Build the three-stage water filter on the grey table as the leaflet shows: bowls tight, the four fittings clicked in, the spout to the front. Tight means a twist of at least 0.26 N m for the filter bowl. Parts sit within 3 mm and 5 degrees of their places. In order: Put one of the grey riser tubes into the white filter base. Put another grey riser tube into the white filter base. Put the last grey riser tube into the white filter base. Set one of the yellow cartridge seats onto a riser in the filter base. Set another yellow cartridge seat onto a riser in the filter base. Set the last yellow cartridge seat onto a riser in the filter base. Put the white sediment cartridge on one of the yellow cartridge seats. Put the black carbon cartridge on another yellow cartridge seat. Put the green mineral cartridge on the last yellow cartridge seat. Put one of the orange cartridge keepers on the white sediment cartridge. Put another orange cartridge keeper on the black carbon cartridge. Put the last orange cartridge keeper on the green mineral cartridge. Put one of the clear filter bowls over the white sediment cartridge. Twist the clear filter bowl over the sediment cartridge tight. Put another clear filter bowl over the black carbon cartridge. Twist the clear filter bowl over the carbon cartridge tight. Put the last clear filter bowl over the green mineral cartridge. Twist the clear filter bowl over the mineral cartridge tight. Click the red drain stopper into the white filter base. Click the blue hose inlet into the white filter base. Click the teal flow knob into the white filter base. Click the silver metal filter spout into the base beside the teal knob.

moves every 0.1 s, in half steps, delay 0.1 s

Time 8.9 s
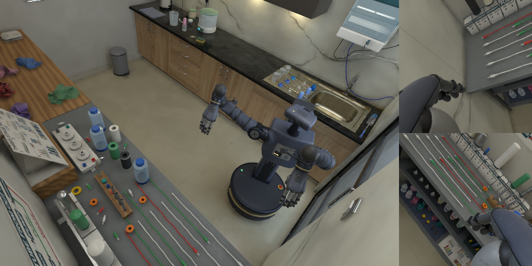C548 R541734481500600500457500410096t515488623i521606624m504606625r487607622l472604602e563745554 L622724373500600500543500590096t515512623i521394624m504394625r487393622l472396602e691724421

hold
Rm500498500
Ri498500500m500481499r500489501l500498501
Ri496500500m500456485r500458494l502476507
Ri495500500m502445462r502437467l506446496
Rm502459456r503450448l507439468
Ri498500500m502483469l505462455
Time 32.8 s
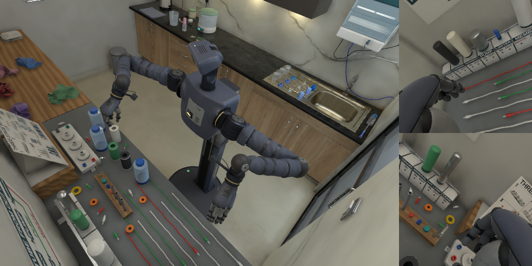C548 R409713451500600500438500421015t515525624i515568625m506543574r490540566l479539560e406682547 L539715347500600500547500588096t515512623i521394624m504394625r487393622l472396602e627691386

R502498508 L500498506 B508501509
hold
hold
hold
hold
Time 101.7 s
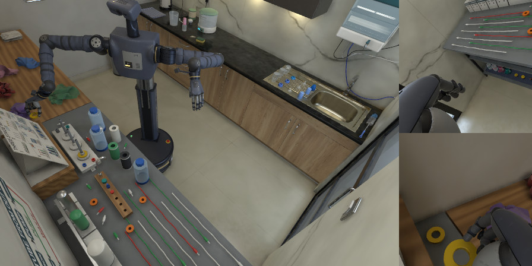C548 R265765515494590456401499513031t515513624i515575625m507544564r491541558l479540552e275689604 L512715511500600500476500597096t515512623i521394624m504394625r487393622l472396602e551691598

R602468506500486500500
R604470502500486500500
R606470494500486498500t501513499r500501499l500501499
R604470484500486498500
R598470470500486500500
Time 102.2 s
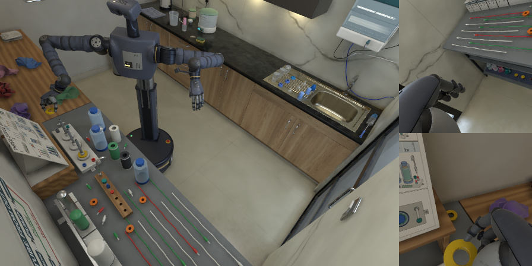C548 R294756515500590456400500500032t515513624i515575625m507545563r490542556l478542551e275693599 L512715511500600500476500597096t515512623i521394624m504394625r487393622l472396602e551691598

R594470458500484500500e508538430
R588474442502484500500e514542416
R580480428500484500500e522544410
R572490418500484498500
R562492412500484500500
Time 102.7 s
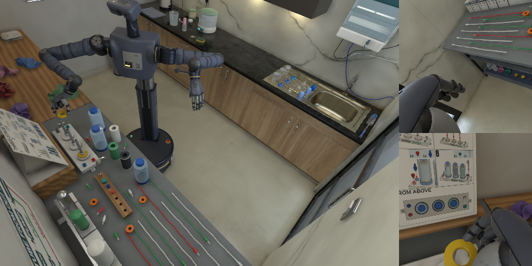C548 R318750499506590457401500485032t515513624i515575625m507545563r490542556l478542551e280705576 L512715511500600500476500597096t515512623i521394624m504394625r487393622l472396602e551691598

R552494414500486500500
R542500422500488500500
R528514442498490500500
R518526466498494500500
R508522486
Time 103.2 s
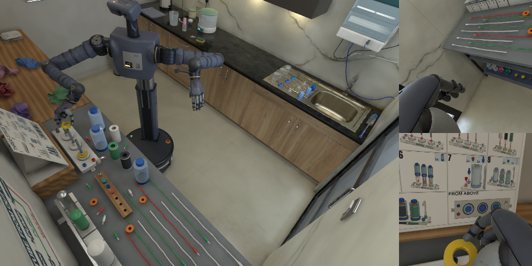C548 R328752480510590458403500475032t515513624i515575625m507545563r490542556l478542551e289711561 L512715510500600500476500597096t515512623i521394624m504394625r487393622l472396602e551691598

hold
hold
hold
R498508498
R494516496
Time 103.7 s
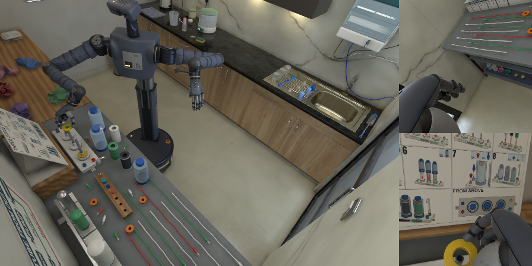C548 R328754480511590457403500475032t515513624i515575625m507545563r490542556l478542551e289712561 L512715511500600500476500597096t515512623i521394624m504394625r487393622l472396602e551691598

R496516498
R498516500
R500528500e500504502
R500544500e502508502
R500564500
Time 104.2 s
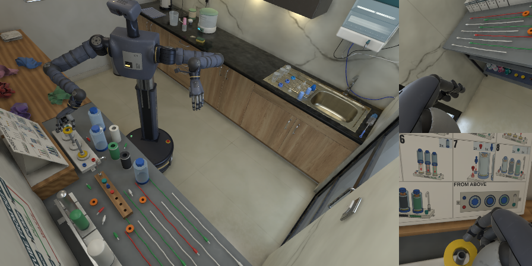C548 R328763479511590457403500475032t515513624i515575625m507545563r490542556l478542551e290714562 L512715511500600500476500597096t515512623i521394624m504394625r487393622l472396602e551691598

R500582500
R500590500
R500586500
R500566502e510520500
R500546502
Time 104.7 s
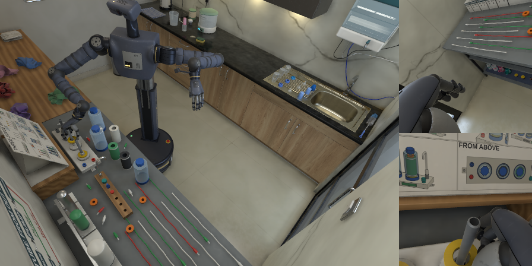C548 R328785479511590457403500475032t515513624i515575625m507545563r490542556l478542551e293723562 L512715511500600500476500597096t515512623i521394624m504394625r487393622l472396602e551691598

R500534500
R500528500
R500526502
R500524502
R500514500500498500500
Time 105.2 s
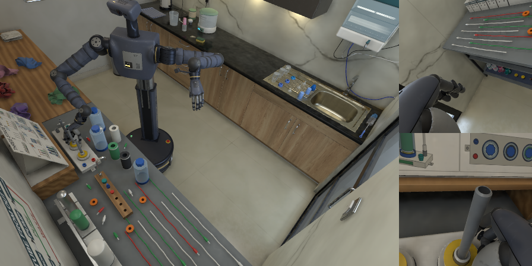C548 R328792479511590457403500475032t515513624i515575625m507545563r490542556l478542551e295726562 L512715511500600500476500597096t515512623i521394624m504394625r487393622l472396602e551691598

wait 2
R500500500t500509499i501491499r500501500
R500498500t500503500i501497500
Rt500499500i500501500r500499500
R500494500t500498500i500502500r500499500
R500476500t500497500i500503500
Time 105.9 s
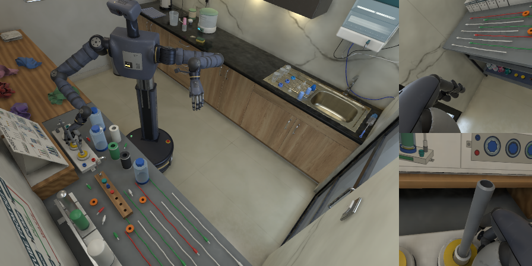C548 R328792479511590458403500474034t515512625i515577625m507545563r490542556l478542551e295726563 L512715510500600500476500597096t515512623i521394624m504394625r487393622l472396602e551691598

R498454500t500496500i500504500
R496428504t500493500i500510500m500499505r500499502l500498504e480466502
R494406508t500495500m500499506r500499506l500499503e474456504
R488396514500502500500m500500506r500499505l501498506e472454510
R484396522m500500506l500500503
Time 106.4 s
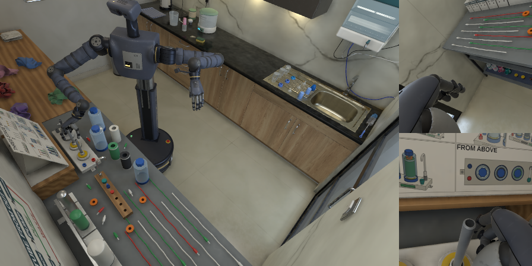C548 R327774481511590457403500475045t515505625i515587625m507544568r490540560l478541554e290717564 L512715510500600500476500597096t515512623i521394624m504394625r487393622l472396602e551691598

R472412536500502500500m500500505r500500502l500500503
R460432550500504498500m500499504r500500502l500500502
R444456564498504498500r500500502
R430478574498506500500m500500501r500500502
R420494572498506500500r500500502l501500501
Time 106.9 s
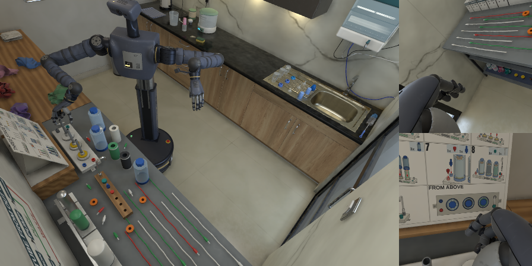C548 R316755494510589456402500478046t515505624i515588625m507543574r490540564l478540558e279705581 L512715510500600500476500597096t515512623i521394624m504394625r487393622l472396602e551691598

R412504564498506500500r500500502
R406512552498506498500l500499501
R402518540498506498500l500499501
R396522528498506500500
R394522518498506500500
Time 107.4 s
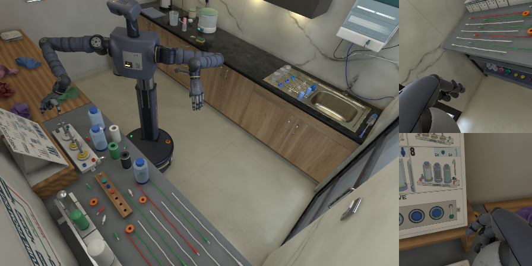C548 R290757508508588453401500484046t515505624i515588625m506544574r490540566l479539559e275689603 L512715511500600500476500597096t515512623i521394624m504394625r487393622l472396602e551691598

R394522508498504500500
R392522502498504500500
R392522494498506500500
R396524490
R402536486498504500500
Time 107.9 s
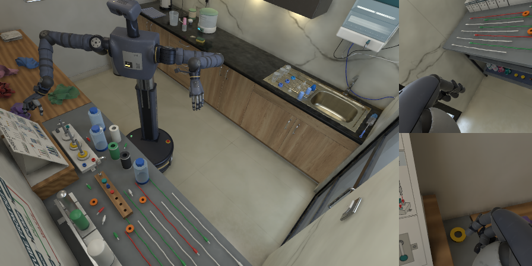C548 R260763509506587451401500488046t515505624i515588625m506544574r490540566l479539560e275687606 L512715511500600500476500597096t515512623i521394624m504394625r487393622l472396602e551691598

R408550484498504502500
R418568486500504502500
R432582486500504500500
R454592480498504500500e508558444
R472596478
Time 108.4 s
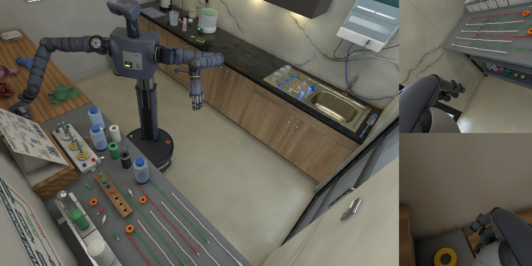C548 R237781505505587450400501491046t515505624i515588625m506544574r490540566l479539560e276699596 L512715511500600500476500597096t515512623i521394624m504394625r487393622l472396602e551691598

R490578472
R502560474
R504532482
hold
hold
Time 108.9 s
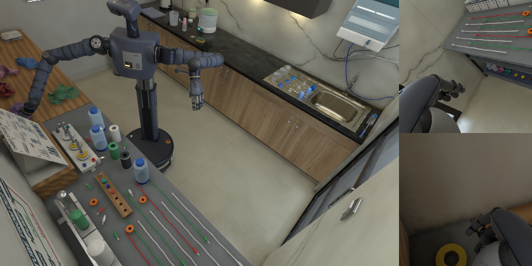C548 R235797499504586450400500492046t515505624i515588625m506544574r490540566l479539560e279709587 L512715510500600500476500597096t515512623i521394624m504394625r487393622l472396602e551691598

hold
R502510496
R502520490
R502524486
R502524486
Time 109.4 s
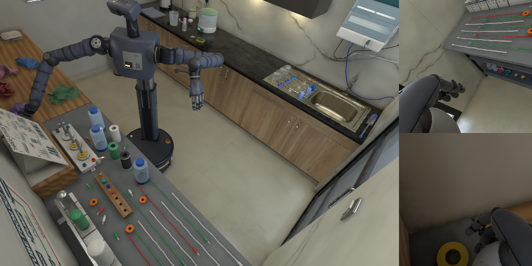C548 R235800498504586450400500492046t515505624i515588625m506544574r490540566l479539560e280712584 L512715511500600500476500597096t515512623i521394624m504394625r487393622l472396602e551691598

R502524486
R500520488
R500510492
R500502498
R502502500t499501500
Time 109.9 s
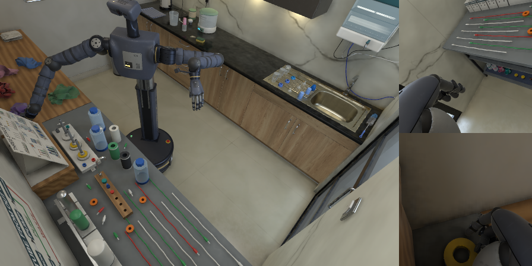C548 R236804495504586450400500492046t516505625i515588625m506544574r490540566l479539560e283716581 L512715511500600500476500597096t515512623i521394624m504394625r487393622l472396602e551691598

hold
R500502500t499503500i500495500
Rt499504500
Ri500494500
Rt499504500i500494500
Rt499504500i500495500
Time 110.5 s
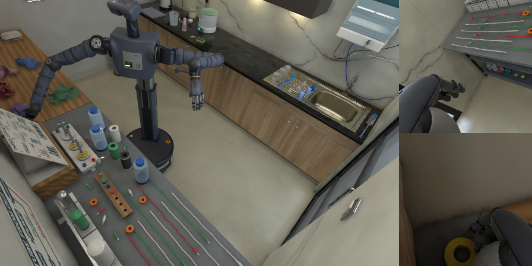C548 R236804495504586450400500492040t516508624i515582625m506544574r490540566l479539560e282716581 L512715511500600500476500597096t515512623i521394624m504394625r487393622l472396602e551691598

Ri500495500
Rt499504500i500495500
Rt499504500i500495500
Rt499504500i499495500
Rt499504500i499495500
Rt499501500i500499500
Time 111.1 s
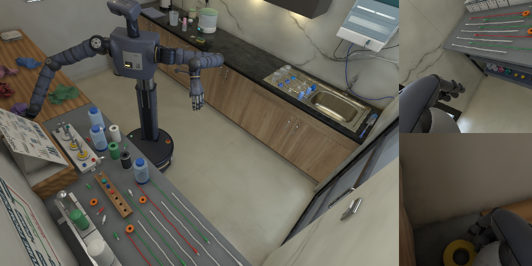C548 R236804495504586450400500492034t515511625i515576625m507544574r490540566l479539560e282716581 L512715511500600500476500597096t515512623i521394624m504394625r487393622l472396602e551691598

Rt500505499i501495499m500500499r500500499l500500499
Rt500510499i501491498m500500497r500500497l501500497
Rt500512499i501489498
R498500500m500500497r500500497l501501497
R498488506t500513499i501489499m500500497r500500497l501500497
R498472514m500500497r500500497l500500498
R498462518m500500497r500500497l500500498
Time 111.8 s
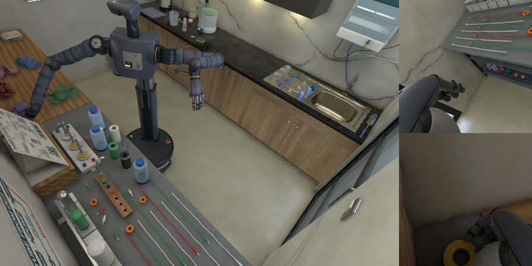C548 R235802496504587450400500492032t515512624i515575625m507544569r490540561l479539555e281713583 L512715510500600500476500597096t515512623i521394624m504394625r487393622l472396602e551691598

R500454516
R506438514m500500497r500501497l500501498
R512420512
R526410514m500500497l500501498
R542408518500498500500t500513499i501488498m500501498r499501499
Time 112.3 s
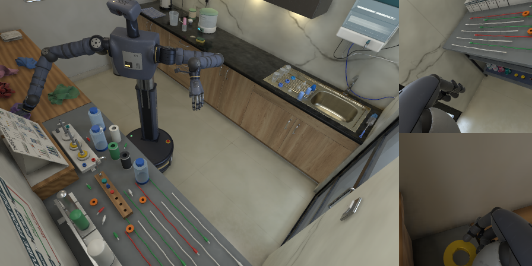C548 R237785500504586450400500492022t516519624i516568625m507544565r491541557l479540552e276700594 L512715510500600500476500597096t515512623i521394624m504394625r487393622l472396602e551691598

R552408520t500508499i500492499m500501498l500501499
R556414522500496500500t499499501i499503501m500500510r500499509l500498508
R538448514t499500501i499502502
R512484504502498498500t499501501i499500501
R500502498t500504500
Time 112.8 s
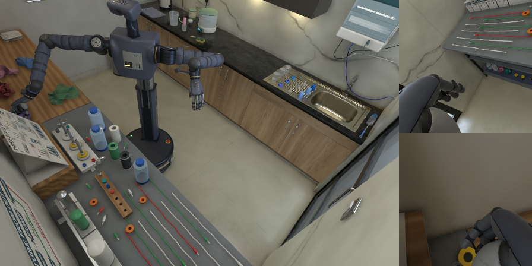C548 R249766505504587450400499490013t515525624i515564625m507544573r490540565l478539559e275690604 L512715511500600500476500597096t515512623i521394624m504394625r487393622l472396602e551691598

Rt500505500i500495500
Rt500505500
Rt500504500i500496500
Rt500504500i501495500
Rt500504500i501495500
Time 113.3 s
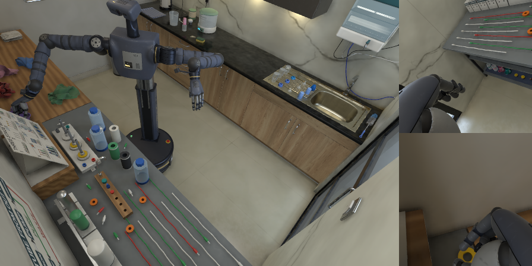C548 R249766505505587451401500490004t515532624i516558625m507544574r490540566l478539560e275690604 L512715511500600500476500597096t515512623i521394624m504394625r487393622l472396602e551691598

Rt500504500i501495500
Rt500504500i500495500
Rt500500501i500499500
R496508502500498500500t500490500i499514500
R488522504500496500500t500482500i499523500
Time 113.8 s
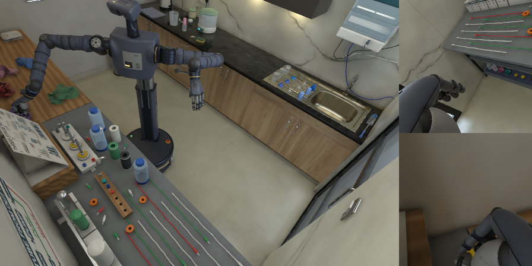C548 R249766505505587451401500490000t515536625i517552626m507544574r490540566l478539560e275690603 L512715511500600500476500597096t515512623i521394624m504394625r487393622l472396602e551691598

R482532506500496500500t500476500i499529500
R478536506500494500500t500477500i499524500
R478536506500494500500
R480534506500494500500
R480534506500494500500
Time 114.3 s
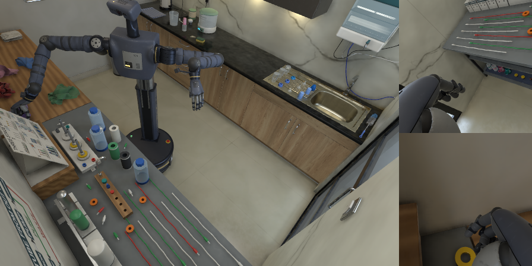C548 R243776506508587451401500484045t515506625i515587626m507544574r490540566l478539560e275693602 L512715511500600500476500597096t515512623i521394624m504394625r487393622l472396602e551691598

R480534506500494500500
R480536506500494500500
R480536506500494500500
R480534506498494500500
R478534508498494502500
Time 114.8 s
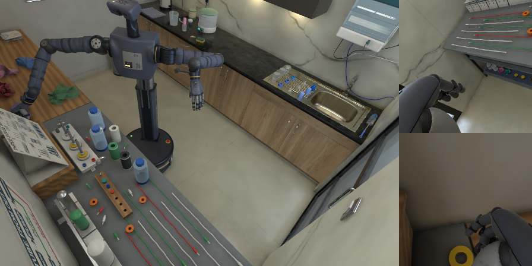C548 R238785508511587451402500478046t515505625i515588626m507544574r490540566l478539560e275698599 L512715511500600500476500597096t515512623i521394624m504394625r487393622l472396602e551691598

R480536506500494502500
R480536506500494500500
R480534506500496500500
R480532506500496500500
R488522502500496500500
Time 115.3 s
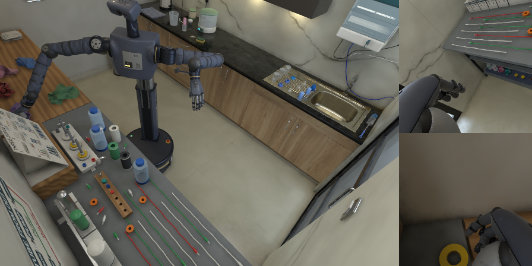C548 R232796510514586452404500472046t515505625i515588626m507544574r490540566l478539560e277704595 L512715511500600500476500597096t515512623i521394624m504394625r487393622l472396602e551691598

hold
hold
hold
hold
R500510496
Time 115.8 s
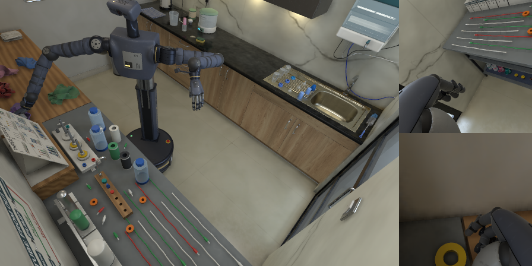C548 R231797510514587452404500472046t515505625i515588626m507544574r490540566l478539560e277705594 L512715511500600500476500597096t515512623i521394624m504394625r487393622l472396602e551691598

R502520490
R504524486
R504524484
R504524486
R504520488
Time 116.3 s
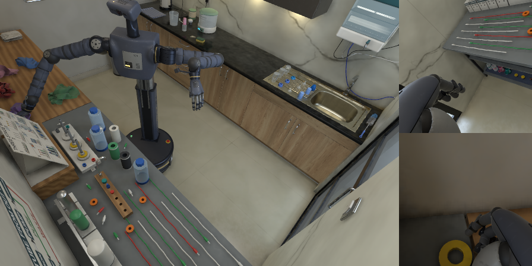C548 R232803506514586452404500472046t515505625i515588626m507544574r490540566l478539560e279711590 L512715510500600500476500597096t515512623i521394624m504394625r487393622l472396602e551691598

R502512494
hold
Rt500503500i500499500
Rt500507500i501494500m500500498r500501498l501501498
Rt500512500i501489500m500500497r500500497
